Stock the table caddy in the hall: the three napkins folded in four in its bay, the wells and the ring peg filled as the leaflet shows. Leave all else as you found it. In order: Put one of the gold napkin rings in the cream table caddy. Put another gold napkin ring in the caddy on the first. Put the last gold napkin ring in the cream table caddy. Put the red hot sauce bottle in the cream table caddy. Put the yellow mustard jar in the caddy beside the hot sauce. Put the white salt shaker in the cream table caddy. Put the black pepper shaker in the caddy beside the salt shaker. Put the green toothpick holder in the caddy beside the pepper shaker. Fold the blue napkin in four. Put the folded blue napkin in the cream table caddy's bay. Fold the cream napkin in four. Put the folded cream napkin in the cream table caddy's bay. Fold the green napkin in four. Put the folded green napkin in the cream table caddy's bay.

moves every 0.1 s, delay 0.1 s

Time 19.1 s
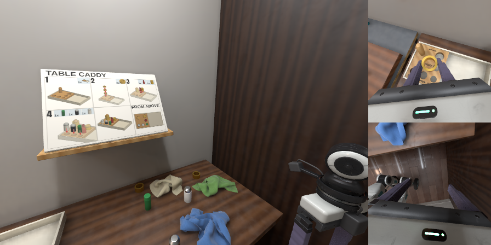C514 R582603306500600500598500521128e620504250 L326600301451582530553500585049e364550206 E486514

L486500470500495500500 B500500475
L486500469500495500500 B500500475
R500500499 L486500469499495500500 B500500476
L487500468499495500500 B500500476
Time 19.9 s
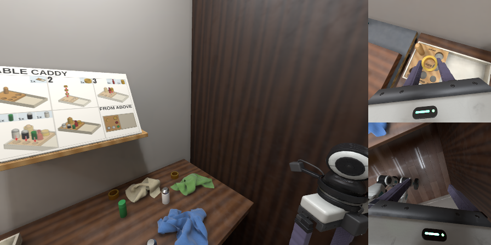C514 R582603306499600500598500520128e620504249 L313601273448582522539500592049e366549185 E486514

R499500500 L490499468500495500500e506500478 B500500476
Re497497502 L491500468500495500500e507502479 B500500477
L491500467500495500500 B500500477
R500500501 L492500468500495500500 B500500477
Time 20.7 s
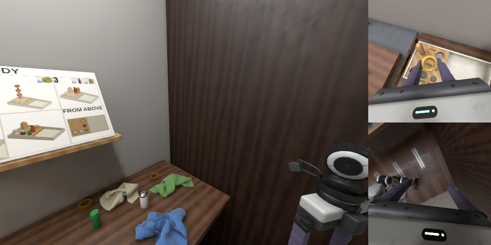C514 R582603306499600500598500520128e619503250 L306601244445582514525500597049e374548166 E486514

R499500501 L495500470500495500500e510502483 B500500480
L496500471500496500500 B500500481
R499500501 L496499472500496500500 B500500481
L497500473500496500500 B500500481
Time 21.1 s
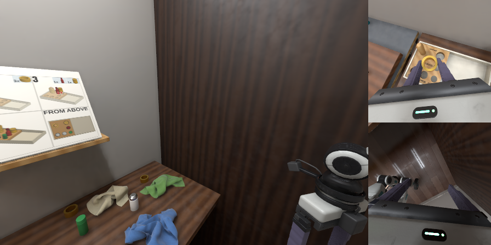C514 R582603306499600500598500521128e619504250 L304601231444582511519500598049e378548159 E486514

L498500474500496500500 B500500482
R499500501 L498500474500496500500 B500500483
R498500501500499499500 L498500475500497500500e511501487 B500500484
L499500476500497500500e510503489 B500500485
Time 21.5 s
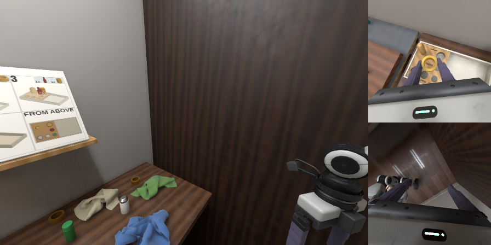C514 R581603307500600500598500521128e619504251 L302601219443582507513500599049e383548153 E486514

R499500501 L499500477500497500500e510503489 B500500486
L500499478500497500500 B500500486
R499500501 L500500480500497500500 B500500487
R498500501 L500500482499497500500 B500500488
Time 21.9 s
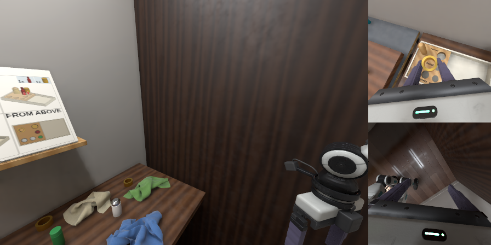C514 R581603307500600500598500521128e619503251 L302601210443582505508500600049e388549148 E486514

R498500501 L500500482499497500500 B500500489
R499500501500499500500 L500500483500497500500 B500500490
R499500501 L500500484 B500500491
R499500501 L501500485500498500500 B500500492
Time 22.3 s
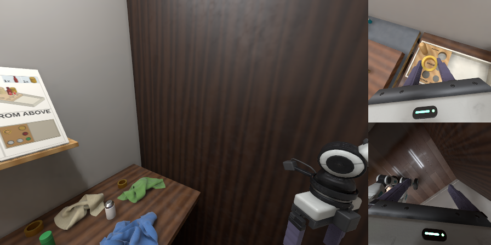C514 R580603307500600500597500522128e618503252 L302601202443582502504500600049e391548145 E486514

R498500501 L501500487500498500500 B500500493
R498500501 L500500489500498500500 B500500494
R498500502500499500500 L500500490 B500500495
L501500491500499500500e505503496 B500500496
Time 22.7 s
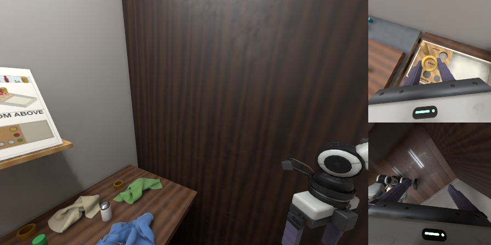C514 R579603308500600500597500522128e618503252 L302601196443582501501500600049e394548143 E486514

R499500501 L501500493500499500500e502505498 B500500497
R499500501 L500500494500499500500e502503499
R498500501 L500500495500499500500e501500499 B500500499
R498500501500499500500 L500499495e502499499
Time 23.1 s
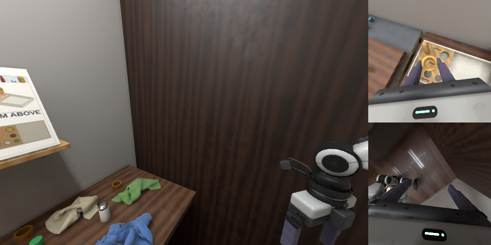C514 R579603308500600500597500523128e618503253 L302601193443582500500500600049e395549142 E486514

L501499496
R499500501 L501500496500499500500
B502500500
L500500498
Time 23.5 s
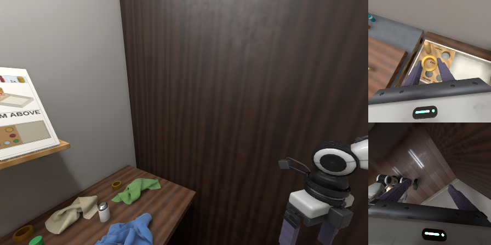C514 R578603309500600500597500524128e618503254 L303601191443582499499500600049e396549141 E486514

L500500498 B503500500
L501500497
L501500497 B503500500
L501500497 B504500500
